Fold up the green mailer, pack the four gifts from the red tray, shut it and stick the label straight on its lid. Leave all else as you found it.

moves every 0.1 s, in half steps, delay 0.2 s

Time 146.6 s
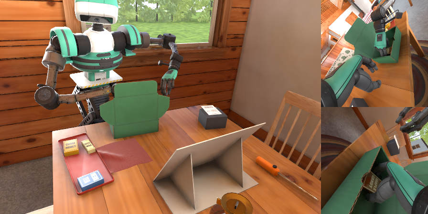C525 R477642501512594468594500535068t515505624i524588625m506588625r490540564l478539559e367607490 L513614537506597476550518585031t515476625i523430625m507430625r490460566l479461560e516560649

R487420500503504503500r500500502
R472432494506506507500e500470477
R454446485509510510500
R432464477514516514500
R412480472519520518500
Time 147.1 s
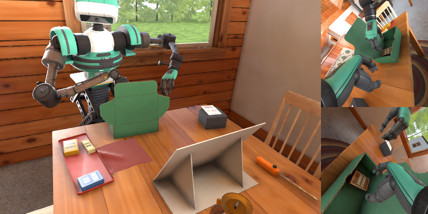C525 R472622500507595471595502531068t515505624i524588625m506588625r490540566l478539559e367600485 L513614537506597476550518585031t515476625i523430625m507430625r490460566l479461560e516560649

R398492464523522519500
R391498459524524522500
R388502458523526524500
R386504457523526524500
R388504456522526521500
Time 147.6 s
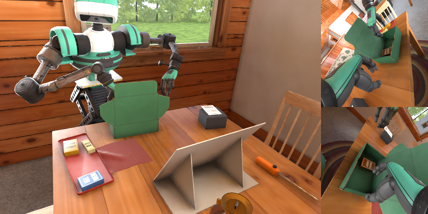C525 R445619492487599490598514513068t515505624i524588625m506588625r490540566l478539559e348593483 L513614537506597476550518585031t515476625i523430625m507430625r490460566l479461560e516560649

R392504451521528518500
R406502442512530513500
R421502430502532505500
R439502417491534497500
R454502406481534489500
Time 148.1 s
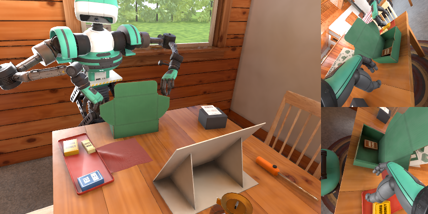C525 R419619478476597508596525490068t515505624i524588625m506588625r490540566l478539559e324575487 L513614537506597476550518585031t515476625i523430625m507430625r490460566l479461560e516560649

R473502396473536481500
R488502389469536480500
R505506389471536481500
R518512389477536483500
R531518388483534487500
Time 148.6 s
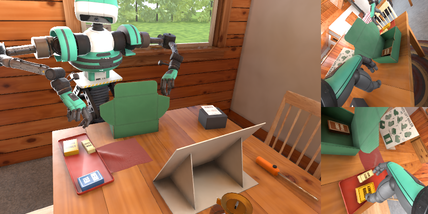C525 R413619450490599493590506456068t515505624i524588625m506588625r490540566l478539559e316557490 L513614537506597476550518585031t515476625i523430625m507430625r490460566l479461560e516560649

R543522390490532492500e570632477
R556528395498530495500e596616472
R566530397501530496500e615588466
R570530398503528499500
R569530400504528500500
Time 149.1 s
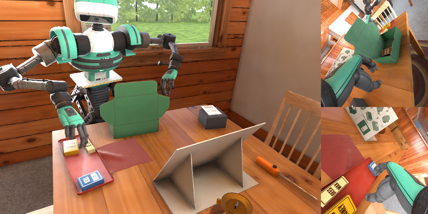C525 R424625422494599490573497432068t515505624i524588625m506588625r490540566l478539559e335586484 L513614537506597476550518585031t515476625i523430625m507430625r490460566l479461560e516560649

R569530400505528498500
R565528407503526499500
R545518442500516500500
R522506481
hold
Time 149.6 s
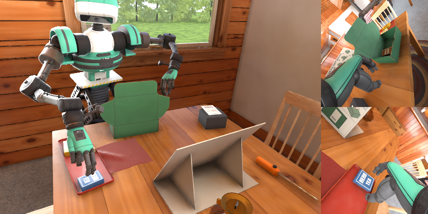C525 R439632399493600496557501418068t515505624i524588625m506588625r490540566l478539559e366590478 L513614537506597477550518585031t515476625i523430625m507430625r490460566l479461560e516560649

hold
hold
hold
hold
R502502501
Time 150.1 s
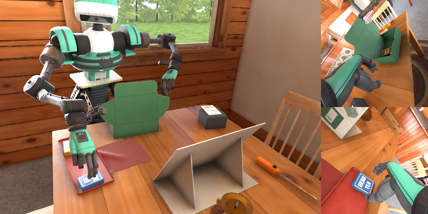C525 R440632399493600495557500418068t515505624i524588625m506588625r490540566l478539559e366590478 L513614537506597476550518585031t515476625i523430625m507430625r490460566l479461560e516560649

hold
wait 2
R504528506
R507552509
R505560508500498500500
R503548503
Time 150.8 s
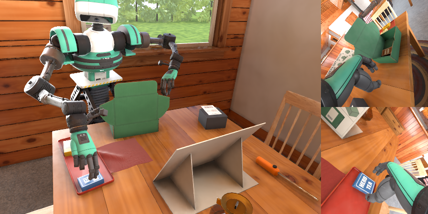C525 R441637400492600495557500418068t515505624i524588625m506588625r490540566l478539559e367592479 L513614537506597476550518585031t515476625i523430625m507430625r490460566l479461560e516560649

R498528499
R498512499
hold
hold
hold
hold
